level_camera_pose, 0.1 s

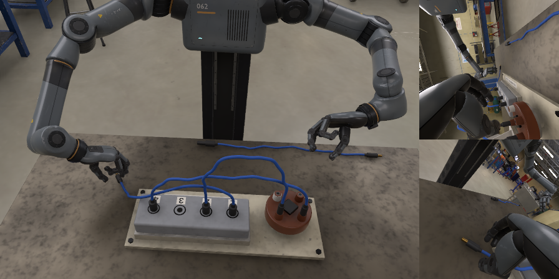R -294 796 649, 14 98 -12, 88 -7 47, 32, tips 17 22 123, 26 71 125, 6 71 125, -13 40 67. L 307 676 633, -47 50 -73, 87 15 -46, 37, tips 16 -20 123, 26 -73 125, 6 -73 125, -13 -40 67. Base. Camera 856, 0 71 71, 100 0 0
R426699412514598488588493547032t500500500i500500500m500500500r500500500 L577669408453550427587515454037t500500500i500500500m500500500r500500500 B500500500

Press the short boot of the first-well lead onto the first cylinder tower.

R427700413514598488588493547033 L577669408453550427587515454038m500499500
